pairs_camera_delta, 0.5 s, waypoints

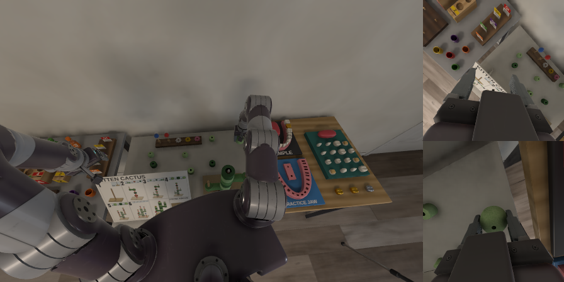R 188 -10 1047, 0 53 85, 99 9 -5, 54. L -459 89 615, -28 22 93, 76 -54 36, 78. Base. Head -20 57. Camera 946, 0 -55 -84

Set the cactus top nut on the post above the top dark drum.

R: position x=-24 y=-4 z=-197 rotation rx=-0.3 ry=-1.3 rz=-2.3 grip=-10 | L: position x=+0 y=+0 z=+0 rotation rx=+0.0 ry=+0.1 rz=+0.0 | base forward=+0 left=+0 turn_left=+0.0
